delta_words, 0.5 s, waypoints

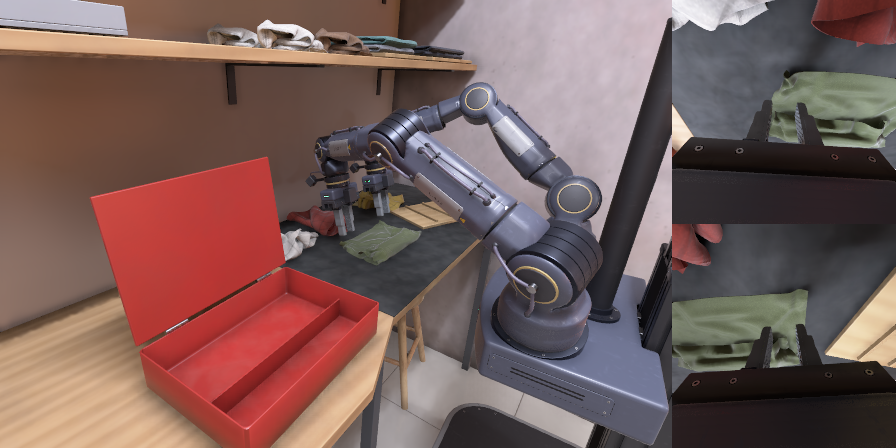R 159 408 1124, 21 97 -16, 61 0 80, 28. L 39 408 967, 21 97 -15, 61 -1 80, 28. Base. Camera 471, 1 38 93, 100 -2 0

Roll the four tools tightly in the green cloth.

R right 1 tipaway 0 L right 40 up 4 away 10 tipaway 3 tipleft 5 open 31 B500500500
